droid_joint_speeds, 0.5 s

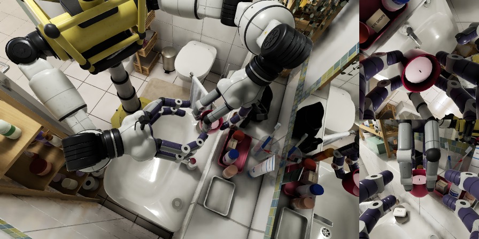R joints 56 0 -1 102 68 -99 68, 771 -37 1307, 28 91 -30, 96 -29 0, 104, tips 29 -65 235, 29 65 234, -29 65 234, -29 -65 234. L joints 103 16 -72 58 -67 101 -56, 798 50 1261, -13 -42 -90, -26 -86 44, 64, tips 30 45 233, 29 -45 234, -29 -44 234, -29 44 234. Torso joints 628. Camera 949 -242 1902, -33 29 -90, 64 77 1

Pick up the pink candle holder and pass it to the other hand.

[0.00, -0.10, -0.14, -0.11, -0.13, 0.14, -0.04, 0.53, 0.000, 0.006, 0.000, 0.000, -0.007, 0.000, 0.000, -0.007, 0.000, 0.000, 0.007, 0.000, 0.00, 0.00, 0.00, 0.00, 0.00, 0.00, 0.00, 0.75, 0.000, 0.000, 0.000, 0.000, 0.000, 0.000, 0.000, 0.000, 0.000, 0.000, 0.000, 0.000, 0.000]
